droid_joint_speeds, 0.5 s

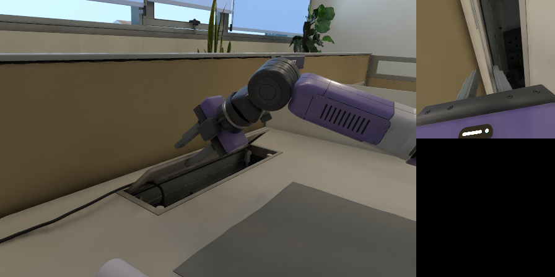R joints 110 52 -101 128 38 -59 109, 765 -223 75, 74 0 -67, -67 0 -74, 35. Torso joints 356. Camera 316 266 316, 60 -75 -30, -77 -63 5

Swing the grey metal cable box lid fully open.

[-0.62, 0.08, 0.38, -0.38, 0.05, -0.05, 0.13, 0.68, -0.002]
